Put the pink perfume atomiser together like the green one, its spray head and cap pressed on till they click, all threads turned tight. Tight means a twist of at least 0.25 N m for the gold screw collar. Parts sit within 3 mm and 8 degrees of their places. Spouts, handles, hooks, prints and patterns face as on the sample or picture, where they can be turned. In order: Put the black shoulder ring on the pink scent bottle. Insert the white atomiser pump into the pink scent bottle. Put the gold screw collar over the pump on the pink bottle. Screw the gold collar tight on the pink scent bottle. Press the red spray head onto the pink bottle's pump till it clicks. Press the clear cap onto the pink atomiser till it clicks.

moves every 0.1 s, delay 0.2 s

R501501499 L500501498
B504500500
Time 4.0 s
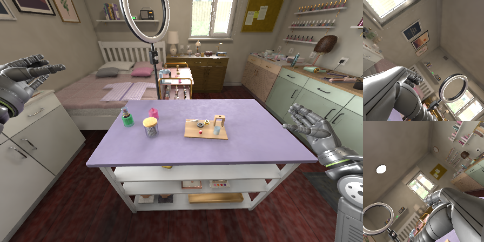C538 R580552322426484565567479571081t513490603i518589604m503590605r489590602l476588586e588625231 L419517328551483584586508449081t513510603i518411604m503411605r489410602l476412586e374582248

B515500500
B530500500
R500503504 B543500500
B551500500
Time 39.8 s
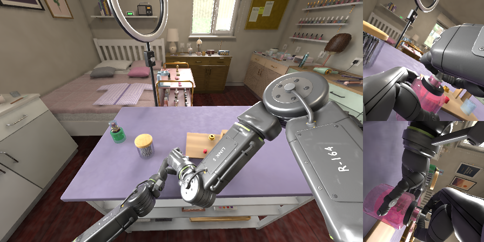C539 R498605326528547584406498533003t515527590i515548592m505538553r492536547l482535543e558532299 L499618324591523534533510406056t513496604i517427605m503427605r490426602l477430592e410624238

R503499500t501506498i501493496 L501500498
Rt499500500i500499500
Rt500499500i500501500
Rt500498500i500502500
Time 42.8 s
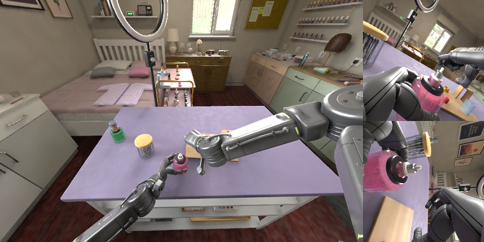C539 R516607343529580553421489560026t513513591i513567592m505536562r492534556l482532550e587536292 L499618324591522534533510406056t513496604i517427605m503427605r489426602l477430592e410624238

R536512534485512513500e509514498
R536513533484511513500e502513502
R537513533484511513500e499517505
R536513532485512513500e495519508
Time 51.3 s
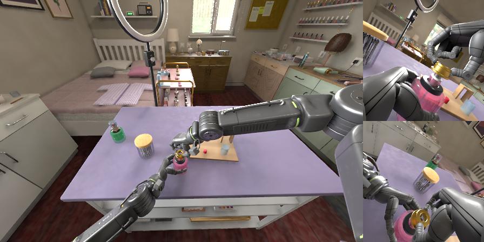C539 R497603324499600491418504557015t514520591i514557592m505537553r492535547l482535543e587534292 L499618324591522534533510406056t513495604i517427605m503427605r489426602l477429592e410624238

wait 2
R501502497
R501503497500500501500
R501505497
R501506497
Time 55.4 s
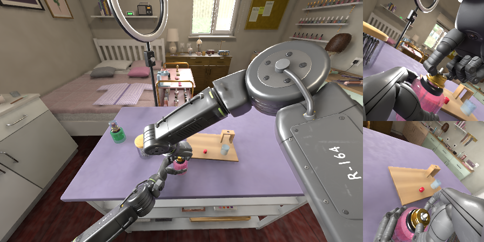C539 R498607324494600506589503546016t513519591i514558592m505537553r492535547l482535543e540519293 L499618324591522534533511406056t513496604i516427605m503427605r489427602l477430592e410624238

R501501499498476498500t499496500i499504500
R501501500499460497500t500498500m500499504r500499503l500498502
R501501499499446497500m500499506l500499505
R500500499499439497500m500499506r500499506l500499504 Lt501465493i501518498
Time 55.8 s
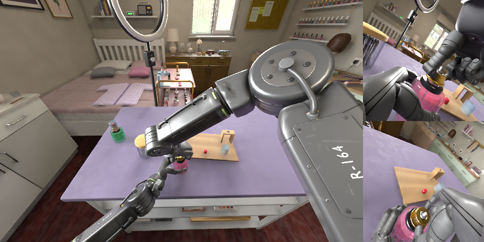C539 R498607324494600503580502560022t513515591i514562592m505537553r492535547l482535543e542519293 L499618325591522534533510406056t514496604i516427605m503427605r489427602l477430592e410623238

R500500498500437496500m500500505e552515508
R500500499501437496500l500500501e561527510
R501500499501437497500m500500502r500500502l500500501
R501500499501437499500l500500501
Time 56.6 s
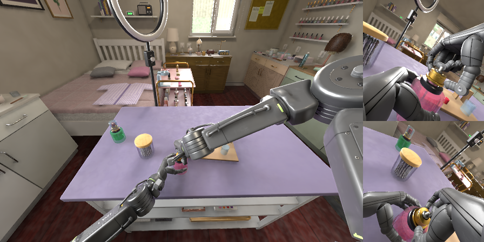C539 R498607324501600499452501587022t513515591i513563592m505536562r492533554l482533548e572524293 L499618324591522534533510406056t514496604i517427605m503427605r489427602l477430592e409623238

R499500498500452502500l500500501e520534506
R499499500501453503500e521552510
R500500500501450502500 Lt499465493r501505500
R501501499500445501500
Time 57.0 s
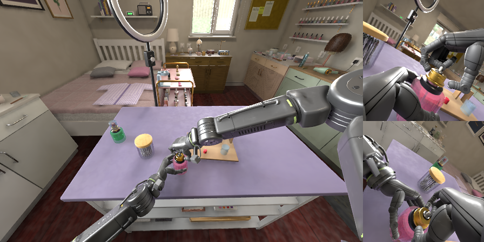C539 R497607324502600499410502544022t513515591i513563592m505536562r492534555l482533550e582527291 L499618324591522534533510406056t513496604i517427605m503427605r489427602l477430592e409623238

R501501497500443501500
R500500496499447502500
R500500496500456502500e472529515
R500500496500472501500e476516511
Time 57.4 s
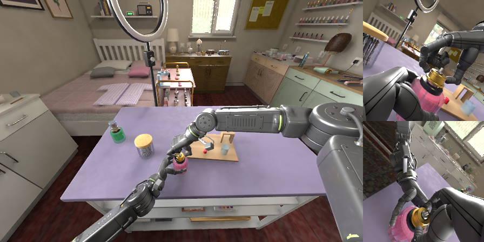C539 R497607324501600500401501483022t513515591i513563592m505536562r492534555l482533550e586546295 L499618324591523534533510406056t512496604i517427605m503427605r489427602l477430592e409623238

hold
hold
hold
hold
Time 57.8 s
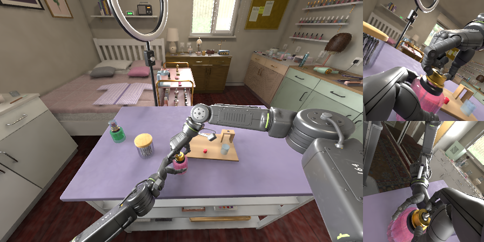C539 R497606324500600500412500453022t513515591i513563592m505536562r492534555l482533550e581552298 L499617324591522534533510406056t512496604i517427605m503427605r489427602l477430592e409623238

R501501498501495500500t501504500i501496500
R501501498501492500500t501506500i501495500
R501501498501491500500i501495500
Ri500495500
R501501498500500500500t499497499i500499499
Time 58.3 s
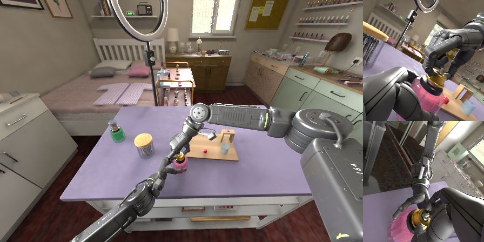C539 R497606324500600500414500449018t514518591i514560592m505536562r492534555l482533550e580552298 L499617324591522534533510406056t512496604i517427605m503427605r489427602l477430592e409623238

R501502498500506500500t500502498i501496498m500500499 Lt502465493r500505500l501504501
R501502499500518500500t500508497i501492496m500500497r500500497l500500498
R501501499500530500500t501512497i502489496l501500498e509493496
R502501499500542500500m500500497 Ll501502500
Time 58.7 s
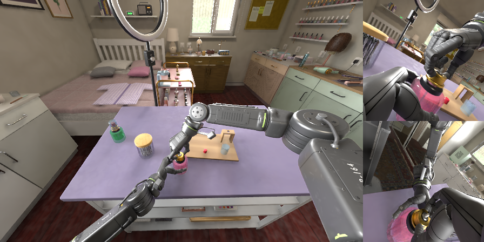C539 R497606324500600500415500447016t514518590i514557591m505536562r492534555l482533550e580553298 L499617324591522534533510406056t512496604i517427605m503427605r489426602l477429592e409623238

R502501499501549500500t501512496i502488495m500500497r500500498l501500498
R502501498501551500500r500500498e504464492
R501501497500551500500m500500497r500500498l500500498
R501502496499549501500e488462496 Ll500503501
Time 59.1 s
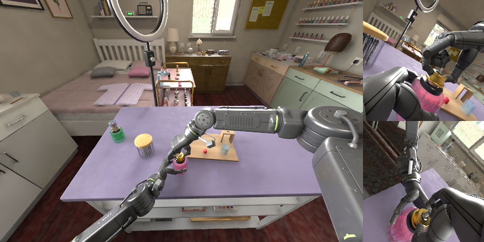C539 R497607324501600500401501487015t514519591i515557591m505536558r492534552l483533547e586547295 L499618325591523534533510406056t512496604i517427605m503427605r489427602l477429592e409623238

R501502496499549501500m500500497r500500498l500500498e487479500
R502502497500552500500
R502502498501557500500
R501502499501561501500t501512495m500501499r500501498l500501499
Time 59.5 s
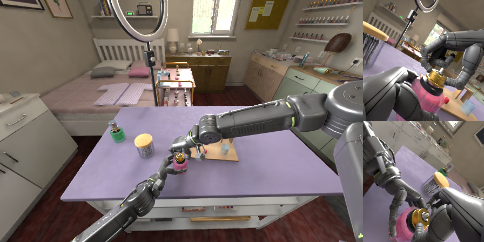C539 R497607324501600500410501543015t514520591i514557591m505536555r492534550l482533545e585532292 L499618324591522534532510406056t512496604i517427605m503427605r489426602l477429592e409623238

R501501498501563501500e463507517
R501502498501563501500e449493515
R501502497500563500500e435477509
R501502497500562499500i502488496r499501499l500501499e424466501 Lt503465493l501502500
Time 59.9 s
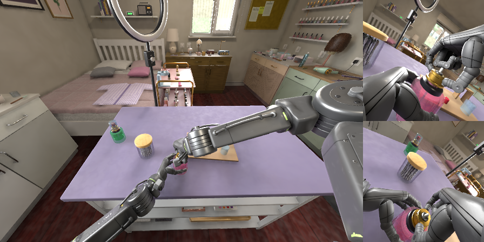C539 R497607324500600500456500590015t514520591i514557591m505537553r492535548l482534544e579534295 L499618324591523534533510406056t512496604i517427605m503427605r489427602l476429592e409623238

R501502496500563499500e419463492
R501502496500563499500e424475490
R501501496500562499500e440495495
R501501496500556500500e452504497
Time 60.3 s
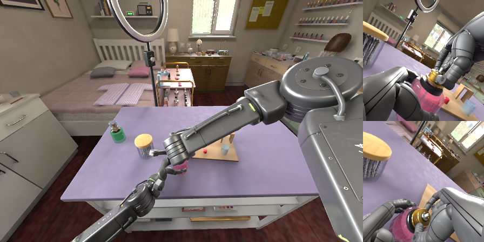C539 R498608324500600500526500597015t514520591i514557591m505537553r491535547l482535543e557523296 L499618324591523534533510406056t512496604i517427605m503427605r489427602l477429592e409623238

R501502496499547500500e460506496
R500502496499531500500e471505497
hold
hold
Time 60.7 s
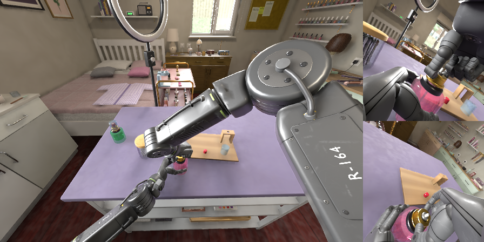C539 R498608324500600501580499560015t514520591i514557591m505537553r491536547l482535543e539519292 L499618325591523534533510406056t512496604i517427605m503427605r489426602l477429592e410623238

hold
hold
R500501496499502500500t501507498i501493498
R500501496499504500500t500501500i500499500e495508503
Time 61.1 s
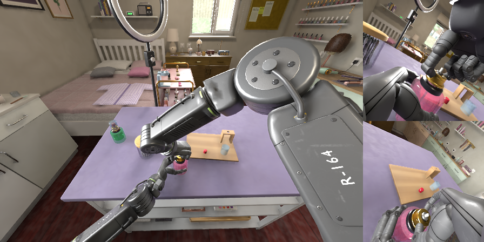C539 R498607324501600501587499549015t514520591i514557591m505537553r491536547l482535543e535518291 L499618325591523534533510406056t512496604i517427605m503427605r489426602l477429592e409623238

Rt500499500i500501500
R501501497499500501500t500498500i500502500
R501500498500492501500t500497500i500502500e505508506
R502500498500483500500t499497500i499503500e514510509
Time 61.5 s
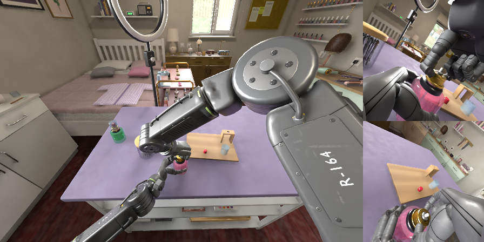C539 R498607324501600501589499546016t514519591i514558591m505537553r491536547l482535543e534518291 L499618324591522534533511406056t512496604i517427605m503427605r489426602l477429592e410623238

R501500499500466500500t499496500i499504500e529514514
R501501499500452500500t499498500m500499503r500500501l500499502
R501501499500441500500t500500499i500502500m500500505r500499503l500499503
R501500498500438500500m500500505r500497504l500498505
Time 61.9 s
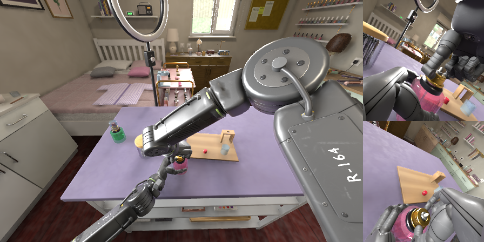C539 R498607324501600500575499566022t513515591i514562592m505537553r491536547l482535543e539518292 L499618325591522534533510406056t513496604i517427605m503427605r489427602l477429592e410623238

R500500497500436500500m500500505r500499505l500500503e561517508
R500500498500436501500m500500504l500500502e568525508
R501501499500437501500m500500503r500500502l501500501
R501500499500437501500m500500502r500500502l501500501
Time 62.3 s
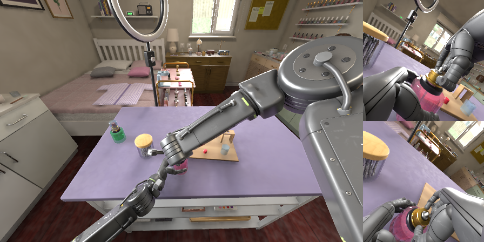C539 R498607324501600500512500599022t514515590i514563592m505537560r491534552l481534547e554518293 L499618325591522534533510406056t513496604i517427605m503427605r489427602l477429592e410623238

R500501498500438500500l500500501 L501501498
R500501497500440500500r500500502l500500501e533514496
R501501497500444501500e527522500
R501501498500448502500e524533504
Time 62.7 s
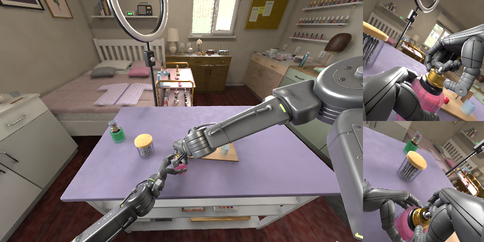C539 R497608324502600499442502582022t514515590i514563592m505537562r491534554l482534549e574524293 L499618324591522534533510406056t513496604i517427605m503427605r489427602l477429592e409623238

R500500500500450502500e520545508
R499500500500450502500l501500501
R499500498500446501500
R500500497500442501500l500499501
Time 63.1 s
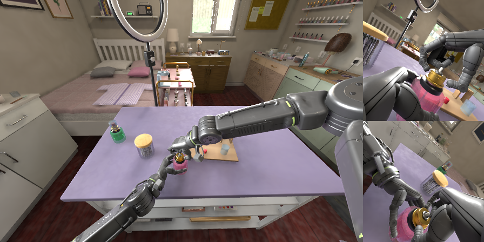C539 R497607324502600500406502534022t514515590i514563592m505537562r491534555l482534549e583531292 L499618325591522534533510406056t513496604i517427605m503427605r489427602l477429592e409623238

R501500496500445501500e479547517
R500500496499453502500
R500500496500469501500
hold
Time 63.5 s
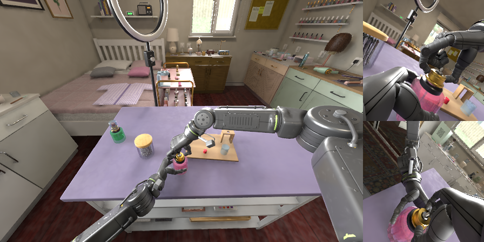C539 R497607324501600501404501471022t514515590i514563592m505537562r491534555l482533550e585548296 L499618324591522534533510406056t513496604i517427605m503427605r489427602l477429592e409623238

hold
hold
R501501499500500500500
hold
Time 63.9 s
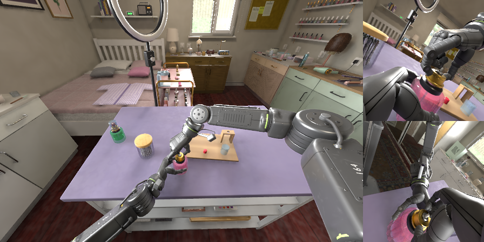C539 R497607323500600500412500453022t514515590i514563592m505537562r491534555l482533550e581552298 L499618324591522534533510406056t513496604i517427605m503427605r489427602l477429592e409623238

hold
R502500498
R502500498501498500500t500505500i500495500
R501500498501494500500
R501500498500492500500i500495500
